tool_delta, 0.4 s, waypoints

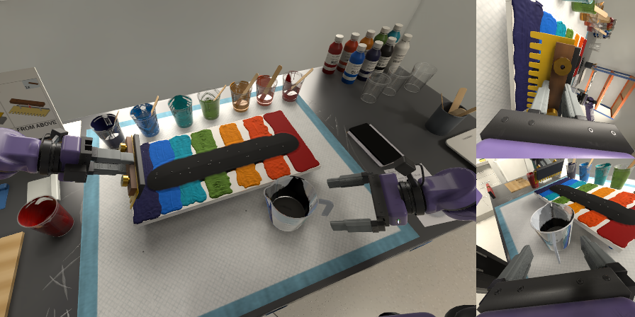R 215 466 237, -87 47 15, 17 0 99, 94. L -262 436 324, 80 53 29, 50 -85 18, 27. Base. Head -5 52. Camera 566, 0 79 61, 100 0 0

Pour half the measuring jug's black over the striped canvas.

R531501433500501500500 L501477524500501500473 E501499
